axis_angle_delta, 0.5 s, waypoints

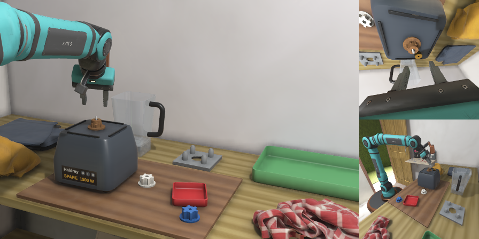R 721 -104 250, 56 8 -82, -5 100 7, 50. Camera -452 -322 539, 96 -3 -28, -2 -100 3

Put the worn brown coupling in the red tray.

position: -2.7 -0.7 -0.3; rotation: -0.20 -0.88 0.43 13.4
